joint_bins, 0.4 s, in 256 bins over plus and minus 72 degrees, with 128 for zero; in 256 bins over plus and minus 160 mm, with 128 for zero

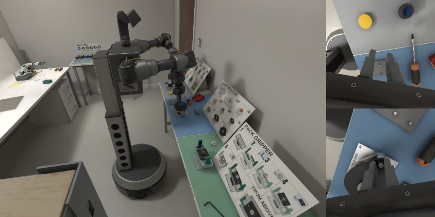R joints 93 -14 -120 91 -59 3 62, 420 61 87, 0 0 -100, 73 68 0, 16. L joints 94 42 -117 122 -67 -10 55, 420 286 117, 0 0 -100, 93 -37 0, 22. Torso joints 801. Base. Camera 167 -1154 818, 8 83 -55, 99 -12 -4

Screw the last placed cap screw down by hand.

127 128 128 127 128 127 42 36 127 128 128 127 129 127 127 50 132 128 128 128
